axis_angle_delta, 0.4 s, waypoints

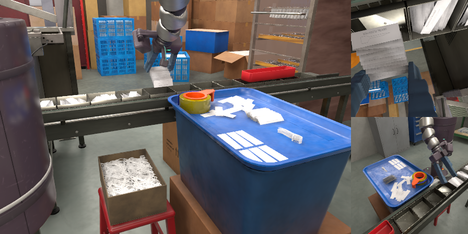R 743 8 836, 49 57 -66, -72 69 7, 80. Camera -232 -494 1056, 86 34 -37, 37 -93 1

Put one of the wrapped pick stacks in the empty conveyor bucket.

position: 0.5 1.1 -0.9; rotation: 0.18 -0.90 -0.40 0.9; gripper: 7.9
